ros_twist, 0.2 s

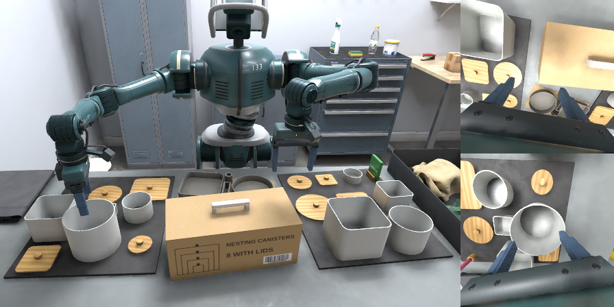R 564 -434 171, 0 1 -100, 97 25 0, 86. L 517 119 234, 0 0 -100, 2 -100 0, 88. Base. Camera 1257 -84 696, -87 4 -49, 4 100 0

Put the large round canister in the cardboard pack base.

right_twist: {linear: {x: 0.002, y: -0.001, z: -0.022}, angular: {x: 0.00, y: 0.00, z: 0.00}}
right_gripper: {position: 0.086}
left_twist: {linear: {x: 0.069, y: 0.193, z: -0.076}, angular: {x: 0.01, y: 0.02, z: 0.04}}
left_gripper: {position: 0.088}
cmd_vel: {linear: {x: 0.000, y: 0.000}, angular: {z: 0.00}}
